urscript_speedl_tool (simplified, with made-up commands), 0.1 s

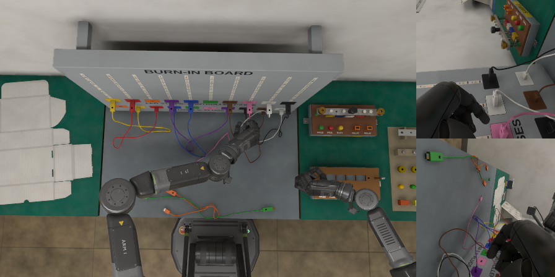R 355 1113 23, -33 59 74, -91 0 -41, 16, tips 17 25 106, 17 69 108, 7 44 74, -10 40 66, -21 39 60. L 142 1060 188, 0 60 80, -98 15 -11, 16, tips 15 -25 124, 15 -69 125, 6 -43 73, -10 -41 66, -21 -40 59. Base. Camera 1275, 1 99 13, 100 -1 0

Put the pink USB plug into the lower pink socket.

right: speedl(in_tool([0.000, 0.000, 0.000, 0.00, 0.00, 0.00]), a=5)
right: rq_move(211)
right: set_thumb([0.000, 0.000, 0.000])
right: set_index([0.000, 0.000, 0.000])
right: set_middle([0.000, 0.000, 0.000])
right: set_ring([0.000, 0.000, 0.000])
right: set_little([0.000, 0.000, 0.000])
left: speedl(in_tool([-0.001, 0.018, -0.023, -0.02, -0.02, -0.07]), a=5)
left: rq_move(212)
left: set_thumb([0.000, 0.000, 0.000])
left: set_index([0.000, 0.000, 0.000])
left: set_middle([0.000, 0.000, 0.000])
left: set_ring([0.000, 0.000, 0.000])
left: set_little([0.000, 0.000, 0.000])
set_base([0.000, 0.000, 0.00])
